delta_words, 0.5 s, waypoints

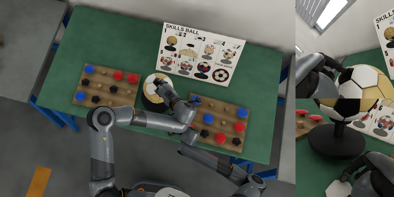R 114 1537 385, -41 91 -2, 7 5 100, 20, tips 16 22 123, 26 72 125, 6 45 64, -14 43 56. L 75 1304 483, -20 94 28, 55 35 -76, 61, tips 17 6 124, 28 -100 124, 6 -44 75, -13 -40 67. Base. Camera 2334, 0 95 33, 100 0 0

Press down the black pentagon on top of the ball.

R down 1 close 15t501506499i499493499m500500500r500500500 L down 4 tipaway 0 close 2t500500500i499505502m500500500 B500500500
